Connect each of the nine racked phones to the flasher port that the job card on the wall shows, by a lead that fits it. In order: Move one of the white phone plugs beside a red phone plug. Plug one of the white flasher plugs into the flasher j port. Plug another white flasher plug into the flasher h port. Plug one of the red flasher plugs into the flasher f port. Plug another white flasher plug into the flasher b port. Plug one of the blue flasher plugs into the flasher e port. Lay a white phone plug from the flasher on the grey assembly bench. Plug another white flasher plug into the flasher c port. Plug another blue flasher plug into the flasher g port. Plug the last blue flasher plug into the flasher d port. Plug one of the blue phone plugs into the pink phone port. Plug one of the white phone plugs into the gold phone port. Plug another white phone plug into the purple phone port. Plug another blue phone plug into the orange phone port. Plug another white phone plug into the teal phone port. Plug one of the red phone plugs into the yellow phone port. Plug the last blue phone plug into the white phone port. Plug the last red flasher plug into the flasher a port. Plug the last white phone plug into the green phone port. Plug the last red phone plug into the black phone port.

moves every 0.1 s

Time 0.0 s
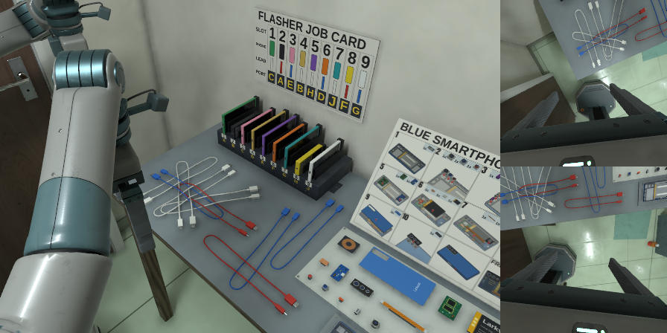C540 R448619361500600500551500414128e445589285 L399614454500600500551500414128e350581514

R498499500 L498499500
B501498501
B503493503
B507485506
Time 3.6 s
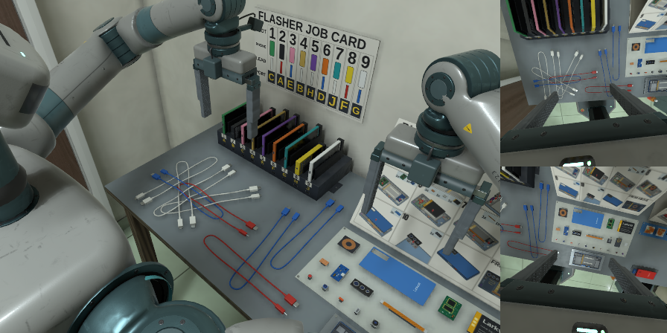C540 R563620355500600500577500436128e587589282 L486614427500600500577500436128e419581466

L497515520506498494500e480508507
L496522531509498490500e468512510
L495528540512498487500e459514511
L491530547515499485500e449519512
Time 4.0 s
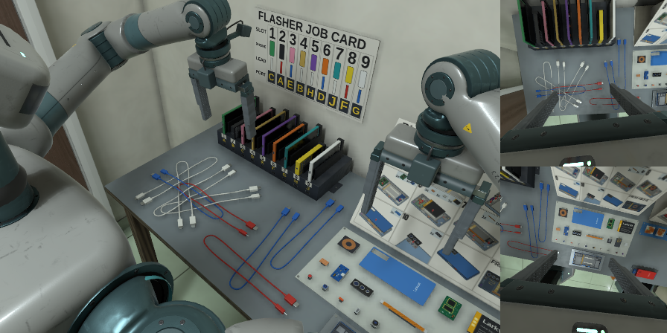C540 R563620355500600500577500436128e587589283 L485622438511599511579498438128e410584469

L488530549518501484500e445519510
L485527548519502484500e440518508
L483523542519504485500e441519505
L482518535517505487500e445518502
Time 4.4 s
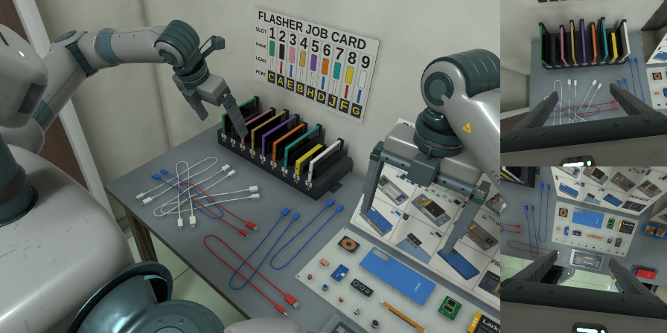C540 R563620355500600500577500436128e587589282 L480631453529590531576498435128e391590472

L483513526515505489500e454513499
L486508518512504492500
L490504510508503495500
hold
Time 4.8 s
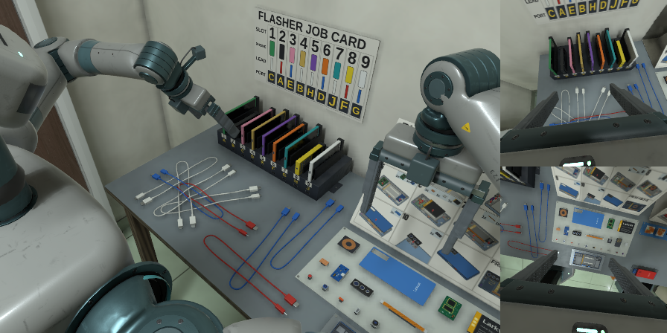C540 R563619355500600500577500436128e587589283 L476634460539583541573500432128e377594471

L498500501502501499500
hold
hold
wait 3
L498498499
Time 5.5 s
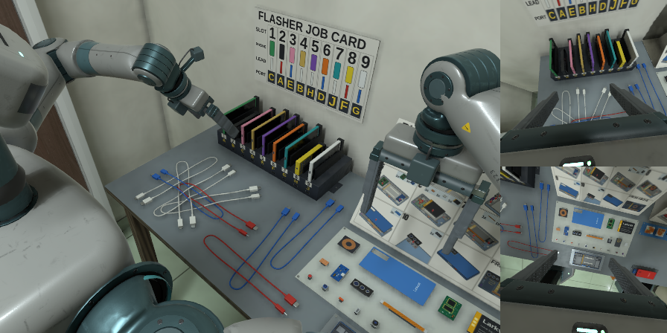C540 R563619355500600500577500436128e587589283 L476635460539582542573500431128e376594471

hold
hold
hold
L502504498500502499491
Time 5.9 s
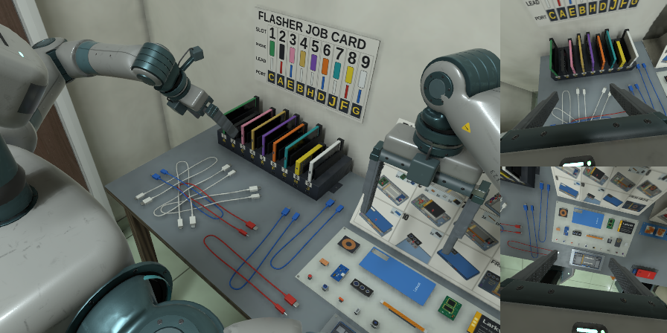C540 R563619355500600500577500436128e587589283 L476634460539582542573500431127e376594471

L506510495501506498465
L512520491502511497500
L519529487502516496471
L524536484503520495500
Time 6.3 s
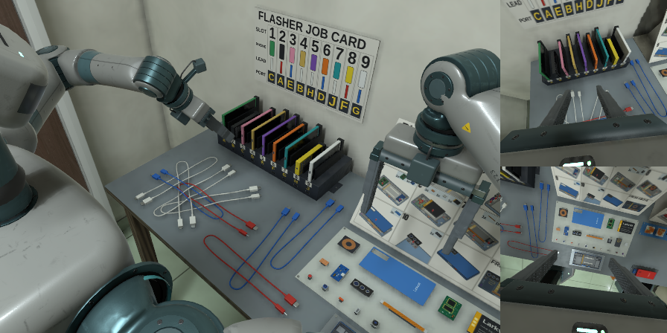C540 R563619355500600500577500436128e587589283 L479640458546580539565500424064e375598471

L526540482503522495473
L527542482503522494500e494530496
L527543482503522494486
L526547482503521494500
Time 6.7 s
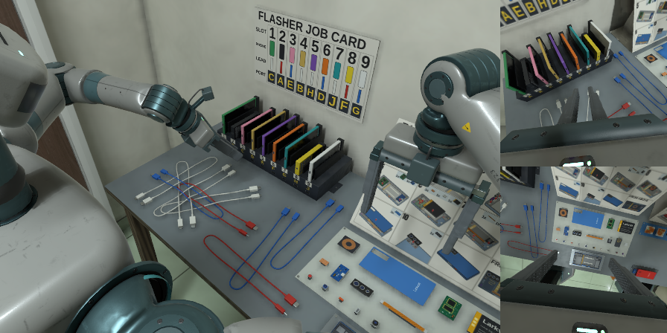C540 R563619355500600500577500436128e587589283 L490656451560576526541499409023e373609470

L526550483503519495500
L525552483502516495500
L523551485501513496500
L517542488501510497500e506525495
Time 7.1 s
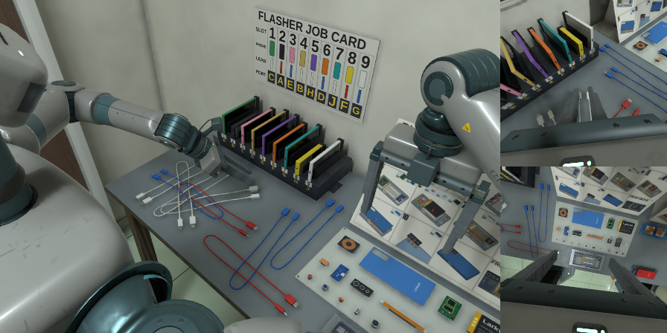C540 R563619355500600500577500436128e587589283 L499673446567572516524500403023e374620468

L511530492501507498497e505515497
L506516495501504498497
hold
hold
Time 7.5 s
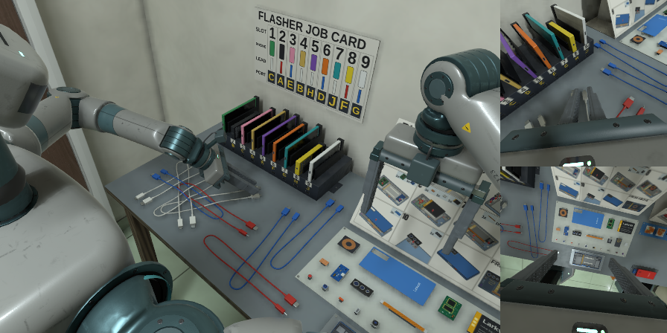C540 R563619355500600500577500436128e587589283 L501680445569571514519500402020e375624467

hold
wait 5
L500504499500499500500
L500509499499498500500
L501514499
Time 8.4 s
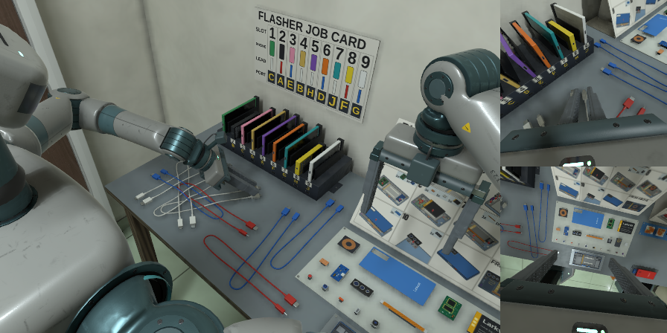C540 R563619355500600500577500436128e587589283 L501681444569571514520500402020e376626466

L500515500500498500500
L500513499
L499509499
hold
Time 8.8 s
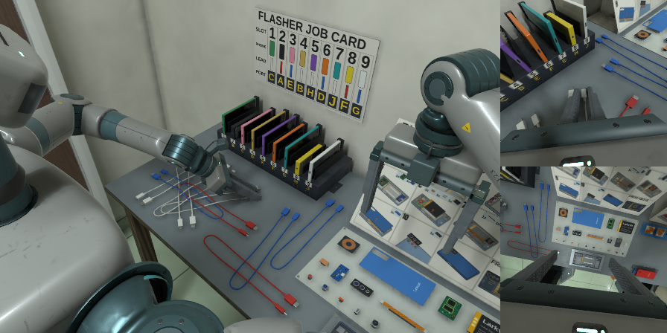C540 R563619355500600500577500436128e587589283 L501686445569571515522500402020e376629465

hold
hold
L500500500500500500480
hold
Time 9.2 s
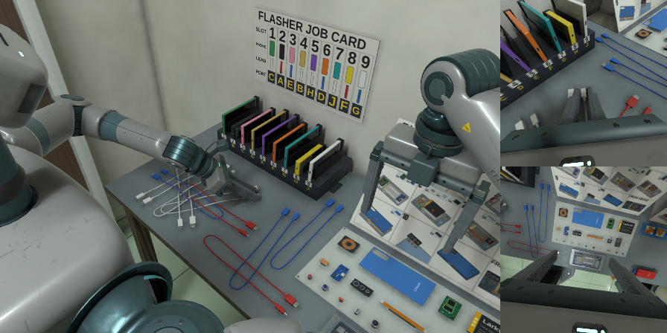C540 R563619355500600500577500436128e587589283 L501686445569571515522500402012e376629465

hold
L499499499
hold
hold
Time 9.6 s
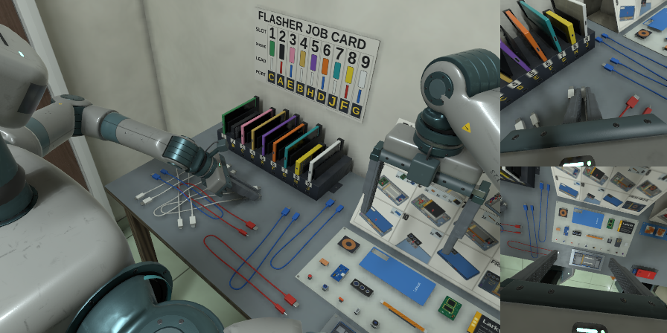C540 R563619355500600500577500436128e587589283 L501686444569571515522500402012e376629465

L497496496500503500500
L495492491500506500500
L492485482500512500500
L488480475500517500500
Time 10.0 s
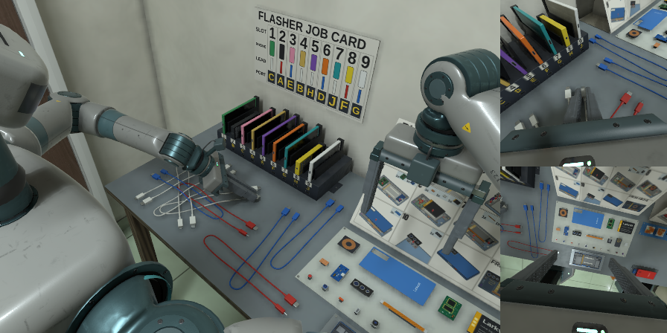C540 R563619355500600500577500436128e587589283 L500683441570571509513500401012e375627466

L486479471500522500500
L486482469499524500500
L487487472499525500500
L488491473499525500500e496469506
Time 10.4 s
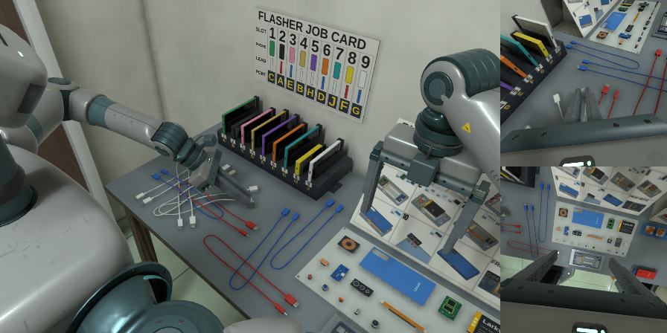C540 R563619355500600500577500436128e587589283 L496678431570571490486500401012e370618468

L488495476500525500500e501468506
L489497477500525500500e504470506
L490499477500525500500
L490500476500525500500
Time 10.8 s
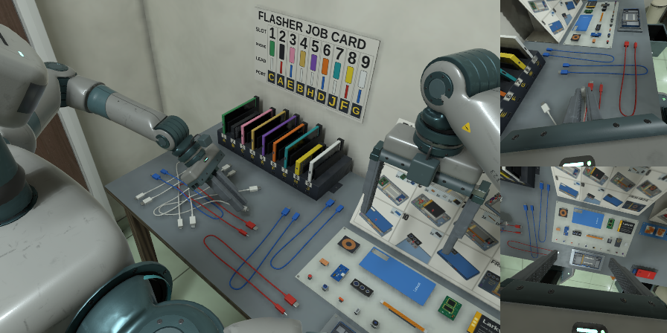C540 R563619355500600500577500436128e587589283 L492677423564571470458500409012e370609469

L488504474500525500500
L486508470500525500500
L484515465500524500500
L483519463500523500500
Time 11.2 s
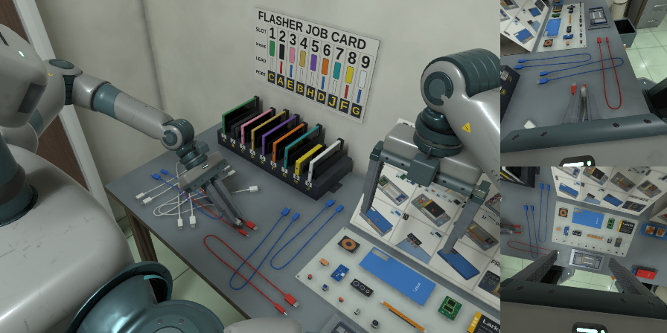C540 R563619355500600500577500436128e587589283 L488681413553571454434500425012e374607470

L486519470500517500500
L491515481500511500500
L495509491
hold
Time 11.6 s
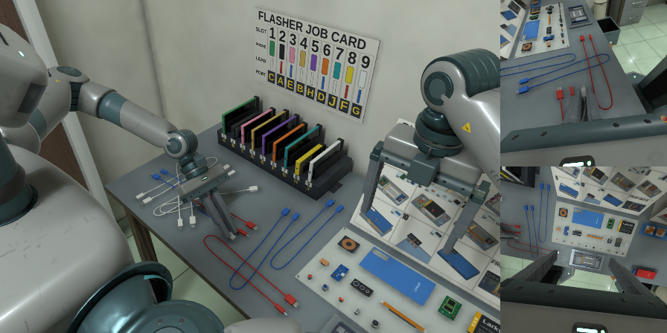C540 R563619355500600500577500436128e587589283 L485686407547571447425500434012e377612470

hold
hold
hold
L499499499500500500515
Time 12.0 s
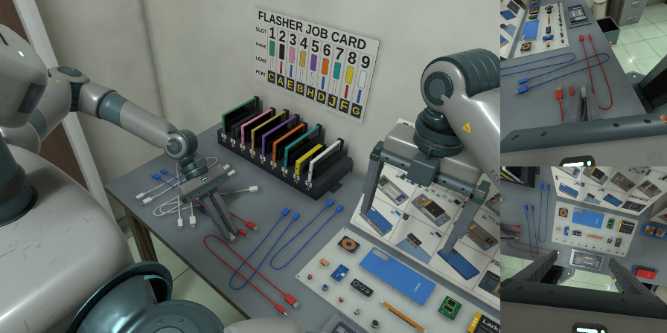C540 R563619355500600500577500436128e587589283 L485686407547571447425500434012e377612470

L499499499500500500509
hold
hold
L500498500
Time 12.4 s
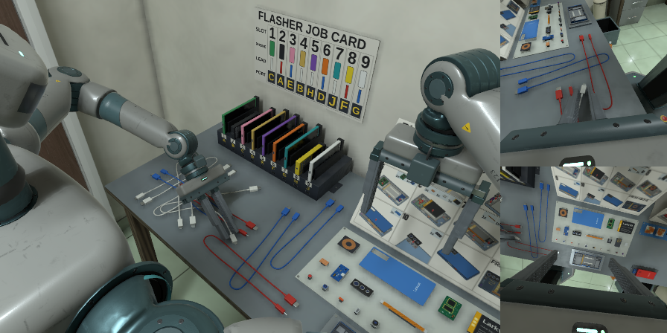C540 R563619355500600500577500436128e587589283 L485686407547571447425500434021e377612470

L500491501500498500500
L501485505500495500500
L504484514500489500500
L507489524500483501500e491487501
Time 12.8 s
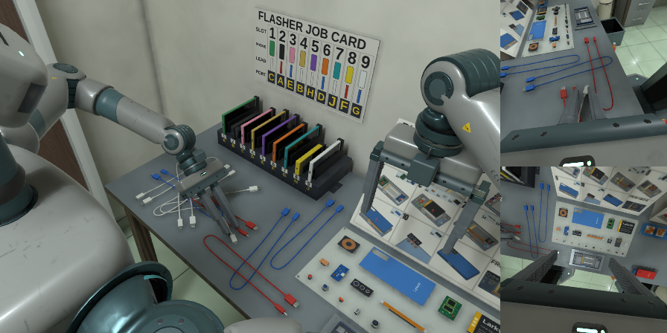C540 R563619355500600500577500436128e587589283 L486682410550571451430500428021e376610470

L510495532500478501500
L511497535500477501500
L511498536501476501500
L511498537501476501503
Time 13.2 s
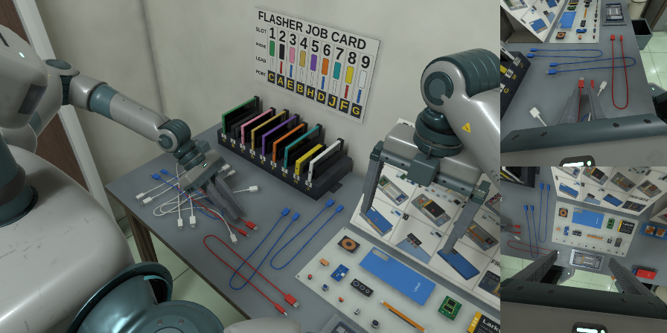C540 R563619355500600500577500436128e587589283 L490681422560572466452499412022e372607470

L511498536501476501500
L512498537501476501500
L512498537501476501500
L512498537501476501500
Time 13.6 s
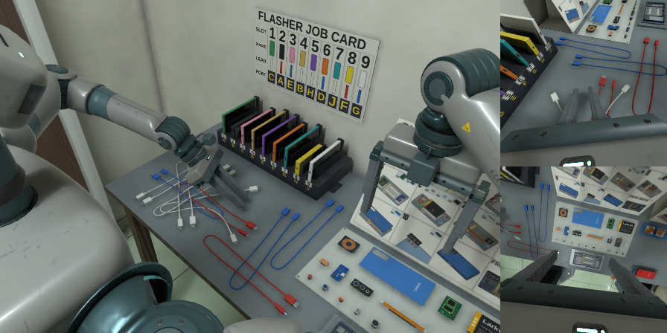C540 R563619355500600500577500436128e587589283 L494681434566573484478499402024e370610469

L511498537501476501500e505511499
L511498536501476501500
L511497536501477500500
L510498533500478500500
